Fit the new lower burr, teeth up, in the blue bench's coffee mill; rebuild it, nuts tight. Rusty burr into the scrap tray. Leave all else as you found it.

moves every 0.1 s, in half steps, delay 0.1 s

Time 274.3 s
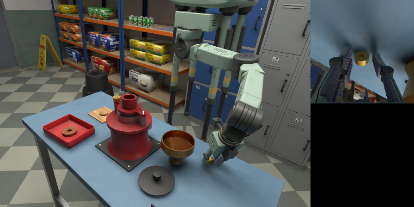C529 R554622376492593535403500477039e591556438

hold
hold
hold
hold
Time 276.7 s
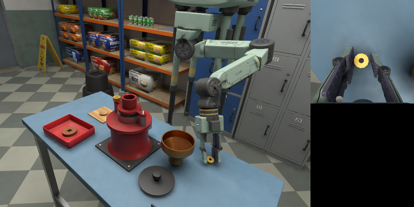C529 R554622378510591460403500477032e615545460

hold
hold
R500502502512496505500
R500502502521490508500
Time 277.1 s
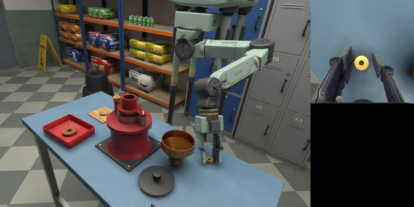C529 R554622378510591459403500477039e616545460

R500502502527488510500
R500502502529488510500
R500504502531486510500
R502504502531486510500
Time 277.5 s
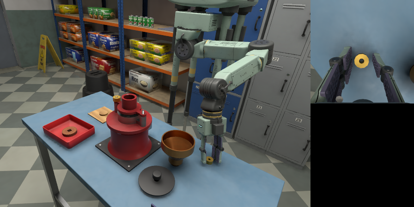C529 R554622379506597476405498470039e613546457

R500506502529488508500
R500506502526490506500
R498504502516494503500
R500500500
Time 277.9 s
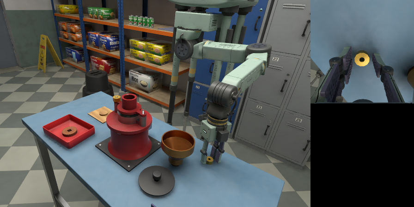C529 R554623379501600497408500461039e608549452

hold
R500500498500500500461
hold
hold
